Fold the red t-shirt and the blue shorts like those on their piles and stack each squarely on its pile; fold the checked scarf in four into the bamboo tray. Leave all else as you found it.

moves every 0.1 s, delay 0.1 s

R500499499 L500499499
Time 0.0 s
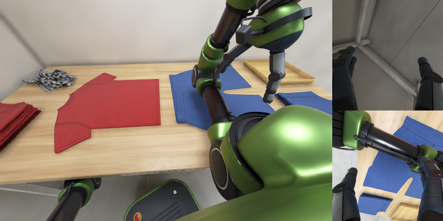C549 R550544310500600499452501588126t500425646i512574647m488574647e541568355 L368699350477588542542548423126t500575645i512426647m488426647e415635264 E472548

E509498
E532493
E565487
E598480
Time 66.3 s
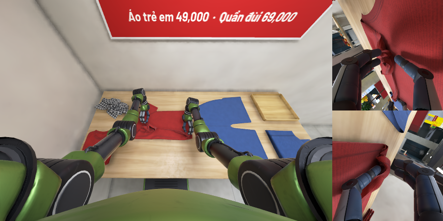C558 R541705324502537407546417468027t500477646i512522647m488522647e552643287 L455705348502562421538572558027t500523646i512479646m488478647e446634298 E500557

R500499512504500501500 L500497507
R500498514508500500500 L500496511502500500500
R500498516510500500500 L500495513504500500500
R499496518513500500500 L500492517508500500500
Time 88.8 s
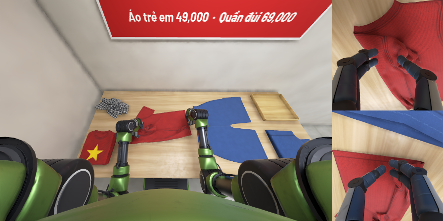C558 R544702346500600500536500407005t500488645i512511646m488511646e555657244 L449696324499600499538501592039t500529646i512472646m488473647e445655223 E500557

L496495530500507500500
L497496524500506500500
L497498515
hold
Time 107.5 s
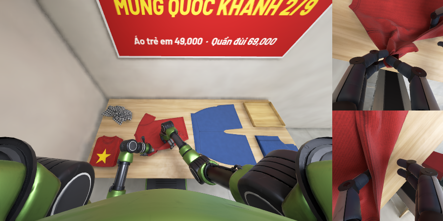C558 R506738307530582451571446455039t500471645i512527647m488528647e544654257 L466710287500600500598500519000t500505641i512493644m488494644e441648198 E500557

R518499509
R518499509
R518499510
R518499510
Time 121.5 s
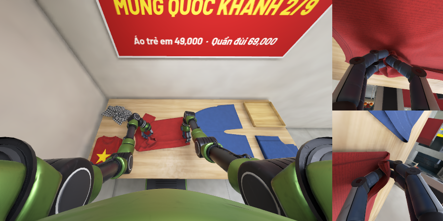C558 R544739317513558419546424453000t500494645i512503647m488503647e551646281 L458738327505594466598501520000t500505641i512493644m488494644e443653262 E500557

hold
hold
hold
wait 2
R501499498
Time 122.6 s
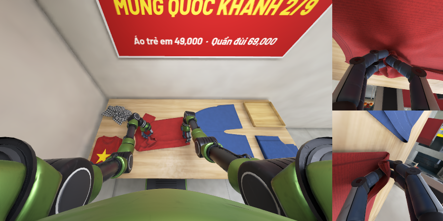C558 R544739318513558419546424453000t500494645i512503647m488503647e551646282 L458738328505594466598501520000t500505641i512493644m488494644e443653263 E500557

R499499505 L497503506
R499500509 L495504509
R499502510t500531479i500473484m500474484 L494504510i500518491m500518491
R500502508t500522486i500483490m500483490 L495503509t500489494i500511495m500510495
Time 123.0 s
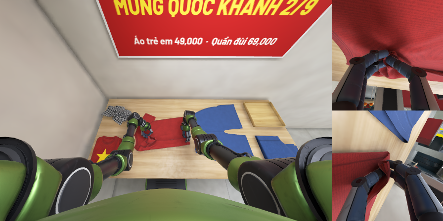C558 R544739320513557419546424454000t500494645i512503647m488503647e551645285 L457740330505594466598501520000t500505641i512493644m488494644e442653265 E500557

R500501506t500503496i500501497m500501497 L496502507t500505502i500496500m500495501
Rt500489500i500514500m500514500 Lt500517504i500486502m500485502
R500498501t500486500i500516500m500517500 Lt500520505i500484502m500483502
R500497499t500485501i500516500m500517500 Lt500517504i500486502m500485502
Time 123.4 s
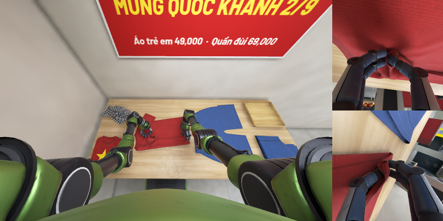C558 R544739321513557419546424454002t500490644i512509646m488509646e550641290 L456740332505594466598501520009t500513643i512487645m488487645e442651268 E500557

R500496499t500493501i500508500m500508500 Lt500507502i500493501m500493501
Ri500502500m500502500 Li500498500
R500497499t500501500
Lm500501500
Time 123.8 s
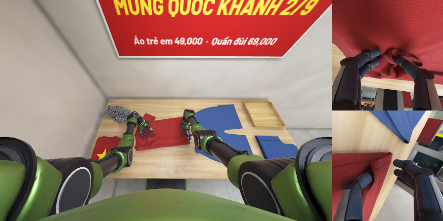C558 R544739322513557419546424454024t500479646i512520646m488520646e550642290 L456740332505594466598501520030t500524646i512477647m488477647e442651269 E500557

R500497501t500501500
R499498503
R499498507 L500499500
R498498513504500500500 L500496502
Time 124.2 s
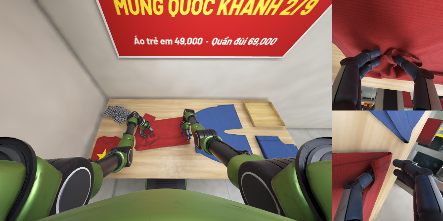C558 R543738323513557419546424454022t500480646i512519646m488519646e550641290 L456740332505594466598501520029t500524646i512478646m488478647e442651269 E500557

R497498519508500501500 L499491505
R496497523513499503500 L498486508
R496496526516497505500 L498482511
R496493527517495507500 L498479514504500500500
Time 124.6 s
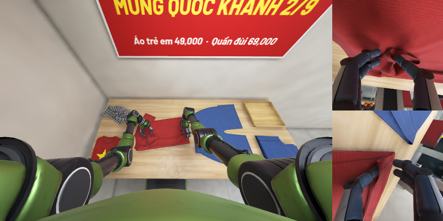C558 R542738329512564424547429448022t500480646i512519646m488519646e550640291 L455738334505594467598501520029t500524646i512478646m488478647e442651269 E500557

R496489527518494508500 L497477517509500501500
R496484526518493509500 L497478519513500502500
R497482522517493508500 L497481519514500502500
R498485514512495506500 L498487514511500502500
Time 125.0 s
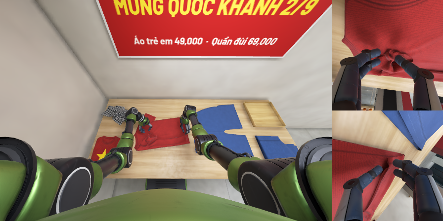C558 R541735338511579439557445439022t500480646i512519646m488519646e551645284 L454731340504597475598501520029t500524646i512478646m488478647e442651268 E500557

R499491507
hold
hold
hold
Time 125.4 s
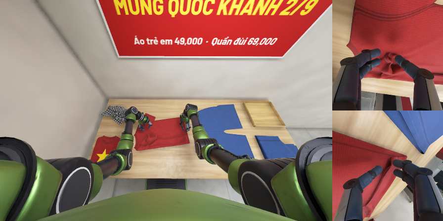C558 R540733342509583446561452437022t500480646i512519646m488519646e552647280 L454729343503598483598501520029t500524646i512478646m488478647e442652266 E500557

L500499499
hold
hold
R500499498 L500499498
L500499498
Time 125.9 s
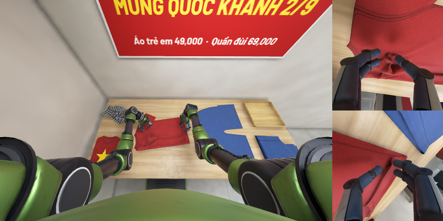C558 R540733341509583446561452437022t500480646i512519646m488519646e552647280 L454729343503598483598501520029t500524646i512478646m488478647e442652266 E500557

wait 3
R500498499
Re500505499 Le500505501
Re500511497 L500498499e500509500
Re500516495 Le500515498
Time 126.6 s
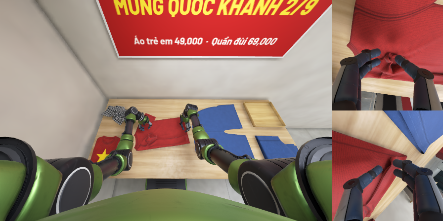C558 R540732341509584446561452437022t500480646i512519646m488519646e552647279 L454729343503598483598501520029t500524646i512478646m488478647e442652265 E500557

Re500520495 Le500518498
Re500523495 Le500521498
Re500526495 Le500524498
Re500528495 Le500526499
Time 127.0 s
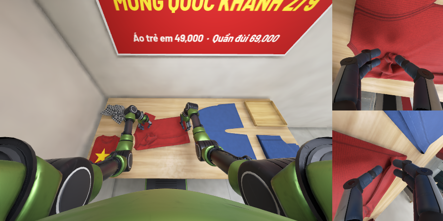C558 R540727341509584446561452437022t500480646i512519646m488519646e552648277 L454723343503598483598501520029t500524646i512478646m488478647e442653264 E500557

R500499498e500529495 Le500528499
Re500530496 Le500528500
Re500529497 Le500528501
Re500528499 Le500527501
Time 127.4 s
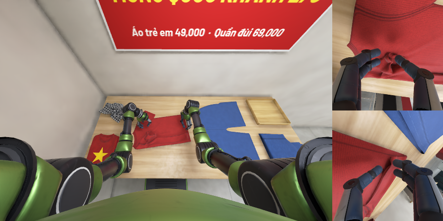C558 R540719341509584446561453437022t500480646i512519646m488519646e552649275 L454715343503598483598501520029t500524646i512478646m488478647e442653263 E500557

Re500526500 Le500526502
R500500499e500524500 L500500499e500523502
Re500520501 Le500520503
Re500517501 Le500516503
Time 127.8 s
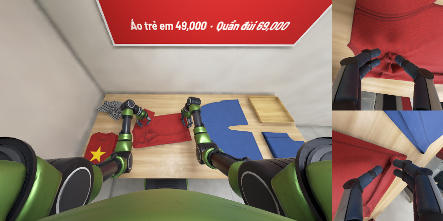C558 R540710341509584446561453437022t500480646i512519646m488519646e552650274 L454706343503598483598501520029t500524646i512478646m488478647e442653263 E500557

hold
R500500499e500508502 L501500499e500508503
hold
hold
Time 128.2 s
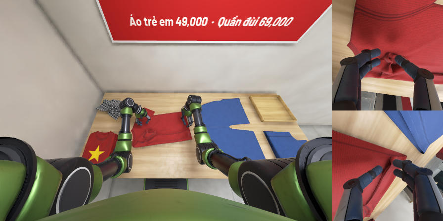C558 R540706341509584446561452437022t500480646i512519646m488519646e552650274 L454702343503598483598501520029t500524646i512478646m488478647e442653263 E500557

L500500499
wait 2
R500499501501501500500t500499500i500501500 L500499501500498500500t500498499
R500499504503501500500 L499499503501496500500t500491497i500505499m500506499
R499498507505502500500 L499498507501493501500t500497499i500503500m500503500
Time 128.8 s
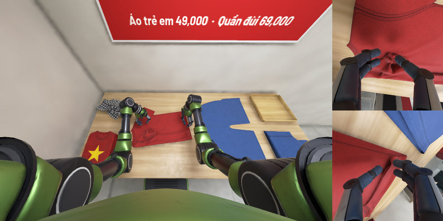C558 R540705341509584446561452437022t500480646i512519646m488519646e552650274 L454701343503598483598501520029t500524646i512478646m488478647e442653263 E500557

R499497510506503500500 L498498510502490501500t500491497i500506498m500506498
R498497513508504499500 L498498513502486502500t500502501i500500501m500500501
R498497516509505499500 L498498515503484502500
R497497517510505499500 L498498517503483503500m500498501
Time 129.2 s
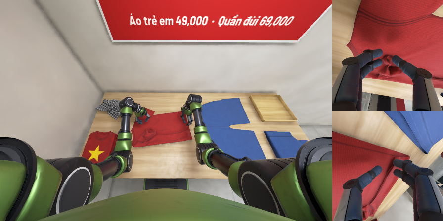C558 R540704345508587451559456432023t500479646i512520646m488519646e552650274 L453701346504599484595501530017t500516644i512482645m488483646e442653264 E500557

R497497518510506500500 L498498519503482503500
R497497518510506500500 L497498519503482503500
R498498518510506499500 L497498519503482502500
R498498518510505499500 L497499520504482502500
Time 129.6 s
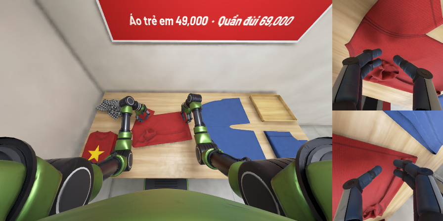C558 R539704351505591460554463424023t500479646i512520646m488519646e552650274 L452700352503599488588503548023t500520645i512480647m488481647e442653265 E500557

R498498517510505499500 L497499520504482502500
R498498517510505499500 L497499521504482503500
R498498517510506499500 L497499521503482503500
R498499517511506500500 L497499521503482503500
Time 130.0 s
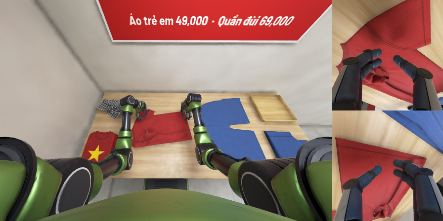C558 R538703357504595469549471418023t500479646i512520646m488519646e552650274 L451700359503600492576503564023t500520645i512480647m488481647e442652266 E500557

R498499518511506500500 L496499521503482502500
R498501518510505500500 L496501522503482502500
R498502518509505500500 L496503522503482502500
R498504517509506500500 L497507523503482501500
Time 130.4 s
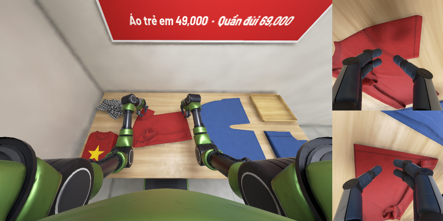C558 R537704363503598480544481412023t500479646i512520646m488519646e552650273 L450700366501600495562503578023t500520645i512480647m488481647e443651269 E500557

R499506517509506501500 L497510524503482501500
R499508517509506501500 L496513524503482501500
R499510516509506501500 L496515524503482501500
R499510515509505501500 L496516522502483501500
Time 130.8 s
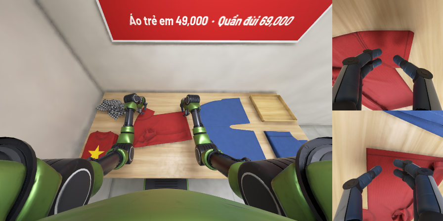C558 R537706369501599489538489408023t500479646i512520646m488519646e551650273 L449703374501600497545502589023t500520645i512480647m488481647e443650273 E500557

R499510513508505500500 L496515521502485501500
R499508511507504500500 L497512517502488501500
R499506508505503500500 L498509512502491501500
L499505507
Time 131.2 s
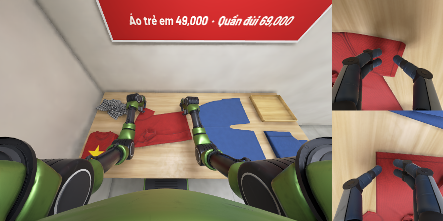C558 R536709374500600497533497406023t500479646i512520646m488519646e551650273 L447709381500600499529501596023t500520645i512480647m488481647e444647278 E500557

R500501502 L499502503501497500500
hold
hold
L500499499
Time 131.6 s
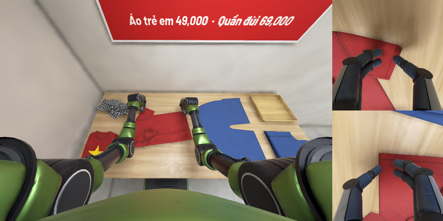C558 R536710375500600500531500405023t500479646i512520646m488519646e551650273 L447710383500600500524500597023t500520645i512480647m488481647e444647279 E500557

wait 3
R500501499 L500501500
R500504499 L501504502
R499507500 L501507504
R499509501 L501509505500500501500
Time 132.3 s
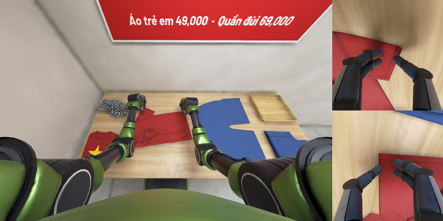C558 R536711376500600500531500405023t500479646i512520646m488519646e551650273 L447711384500600500524500597023t500520645i512480647m488481647e444647280 E500557

R499510501 L501510505
R500510501 L501510505
R500509500501500500500 L501509504
R500506500 L501507502
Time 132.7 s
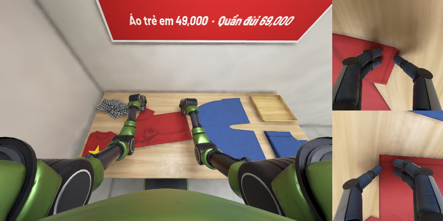C558 R536714376500600500531500405023t500479646i512520646m488519646e551650274 L447714385500600500524500597023t500520645i512480647m488481647e444645282 E500557

R500505499 L500505501
R500505499 L500505499500499500500
R500505499 Lt500501501i500501500
R500505500m500501501 L500503499
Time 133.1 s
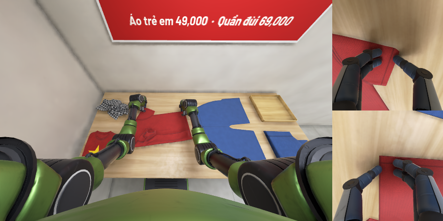C558 R536716377500600501531501405023t500479646i512520646m488519646e551650275 L447715387499600500524500597022t500520645i512480647m488480646e444645284 E500557

R500505500
Ri500500501 Lt500502501
R500504499
Rm500501501
Lt500503501
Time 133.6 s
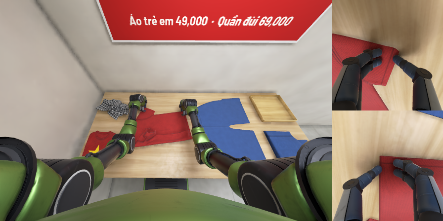C558 R536716377500600500531500405023t500479646i512520646m488519646e551650275 L447715387499600500523500597022t500520645i512480647m488480646e444644285 E500557

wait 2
Rt500503499i500499500m500499500 Lt500497499i500503499m500502499
R500503499t500509497i500494499m500494499 Lt500489496i500509497m500508497
Rt500503499i500498500m500498500 Lt500482492i500515495m500514495
Rt500509497i500493498m500493498 Lt500482492i500515495m500514495
Rt500513494i500489496m500489496 Lt500490496i500509497m500509498
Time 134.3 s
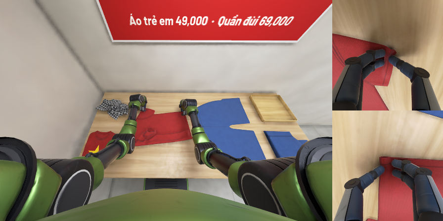C558 R536716377500600500531500405015t500485644i512517646m488516646e551650275 L447716387500600500523500597001t500507640i512490644m488489643e444644284 E500557

R501502498t500511495i500491497m500491497 L500501498t500499501i500502500m500503500
Rt500504499i500496499m500496499 L500501498t500502502i500499501m500499501
Rt500497503i500501502m500501502 L500502498t500504503i500498502m500498502
R500501499t500495503i500503502m500503502 Lt500504503i500497502m500497502
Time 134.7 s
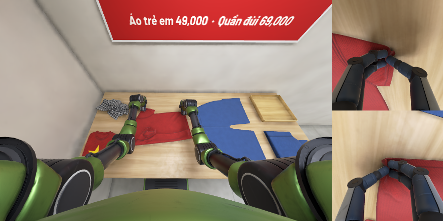C558 R536716376500600501531501405000t500494640i512509643m488509643e551650274 L447716386499600500523500597000t500506641i512492643m488491643e444645284 E500557

R500502499t500495503i500503502m500503502 Lt500505503
R500503499i500503502m500503502 Li500497502m500497502
Rt500497502 L500504498t500504502i500497502m500497502
Ri500504502m500504502 Lt500504502i500497502m500497502
R500504498t500498501 L500504498
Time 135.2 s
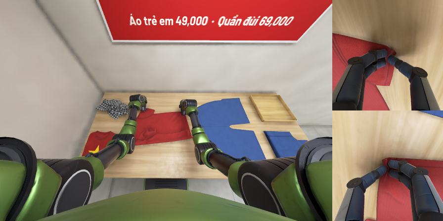C558 R536716377500600501531501405004t500488644i512510644m488509644e551650275 L447716387500600500523500597001t500509643i512491645m488490645e444645284 E500557

Rt500498501 Lt500504502i500496502m500496502
R500503498t500497501i500505502m500505502 L500503498t500505502i500495502
Rt500496501m500506502 Lt500507502i500494502m500495502
Rt500496501i500506502 Lt500507502m500495502
Rt500496501m500507502 Lt500507502i500494502m500494502
Rt500496501i500507503m500507503 Lt500506502m500494502
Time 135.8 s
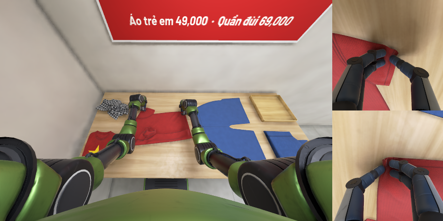C558 R536716377500600501531501405009t500485645i512512645m488511645e551650275 L447715387500600500523500597007t500513644i512488646m488488646e444644285 E500557

Rt500502499i500502501m500502501 Lt500503501i500498501m500497501
Rt500510496i500496499m500496499 Lt500499500i500501500m500501500
Rt500517493i500490497m500490497 L500503498t500493497i500505498m500505498
Rt500519491i500488495m500488495 Lt500488495i500509497m500509497
R500502499t500520488i500483493m500484493 L500503498t500481491i500515494m500515494
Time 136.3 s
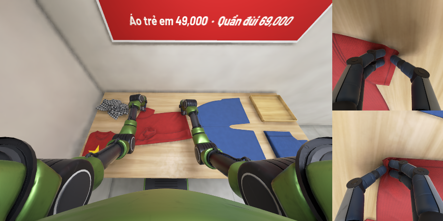C558 R536716377500600501531501405000t500492642i512509644m488509644e551650275 L447715387499600500523500597008t500513644i512488646m488488645e444644285 E500557

Rt500517491i500486494 Lt500480488i500517492m500517492
Rt500514492i500488495m500487495 L500502498t500484491i500514494m500515494
R500502499t500513494i500489496m500489496 Lt500487493i500511495m500512495
Rt500512494i500490496m500490496 L500502499t500489495i500509496m500510496
R500503499t500511495i500491497m500491497 L500503499t500490496i500508497m500509497
Rt500509496i500492497m500492497 Lt500491496i500507497m500508497
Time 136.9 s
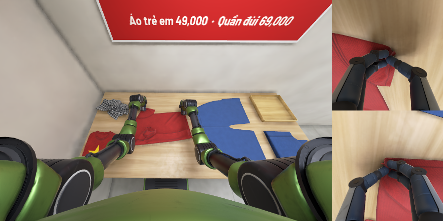C558 R536716377500600501531501405000t500495641i512507644m488507644e551650275 L447716387500600500523500597000t500506641i512494644m488493644e444645284 E500557

Rt500508497i500494498m500493498 Lt500493497i500506498m500507498
R500503499t500515492i500488495m500487495 Lt500486492i500512494m500513494
Rt500518490i500485493m500485493 Lt500483490i500514493m500515493
Rt500521487i500483491m500482491 Lt500480487i500517491m500518491
R500502499i500482491 Lt500479487i500518491
Rt500521487m500482491 Lm500519491
R500503499
hold
hold
L500502499
R500502499
hold
L500503499
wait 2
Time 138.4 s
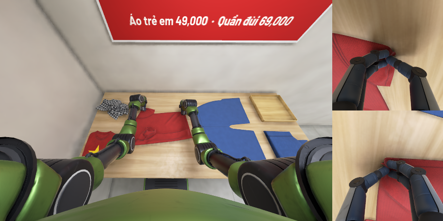C558 R536716377500600501531501405000t500495641i512506644m488507644e551650275 L447716387500600500523500597000t500506641i512495644m488494644e444644285 E500557

L500500496
R500501499 L500498494
R500499499 L501493490
R500498498 L502489487
R500496498m500482491 L502484484
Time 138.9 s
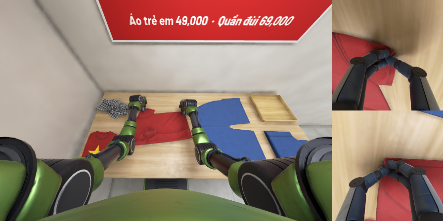C558 R536716376500600501531501405000t500495641i512506644m488506644e551650274 L447715385500600500523500597000t500506641i512495644m488494644e444645282 E500557

R499494497499500500500 L503481481500501500500
R499493497 L503480479t500479487
R499492497 L503480478
R500493496502500501500 L503480477501500500500
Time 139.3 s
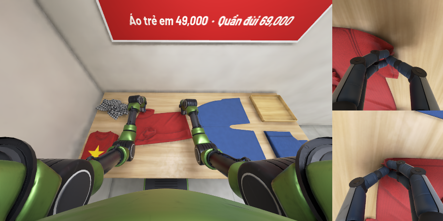C558 R535715376500600500531500405000t500495641i512506644m488506644e551650274 L448709379499600500524500597000t500505641i512495644m488494644e444649276 E500557

R500493495504500501500 L503480477502500500500
R501493495506500501500 L503481476504500500500
R501493494507500501500 L504480476505500500500
R501494493507500501500 L504480475505500500500
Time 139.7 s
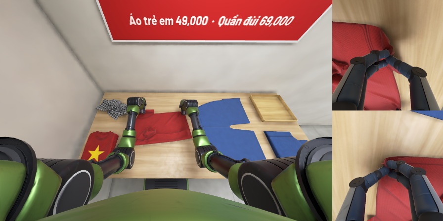C558 R535713375499600504531504405000t500495641i512506644m488506644e551651271 L449703372499600503524497597000t500505641i512495644m488494644e445652268 E500557

R501494493508500501500 L504481475505500500500
R501494492508500501500 L504483475505500500500
R502494492508500501500 L504485475506500501500
R502494491508500501500 L504488475506500501500
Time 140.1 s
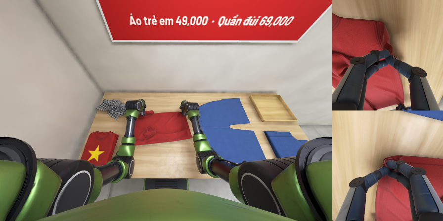C558 R536711373498599512531512406000t500495641i512506644m488506644e552653265 L451697365499600509524491597000t500505641i512495644m488494644e445654258 E500557

R501494491508499501500 L503490476506501501500
R501494491509499501500 L503492477506501500500
R501494490509499501500 L503494478507502500500
R501494490510499501500 L503495478507502500500
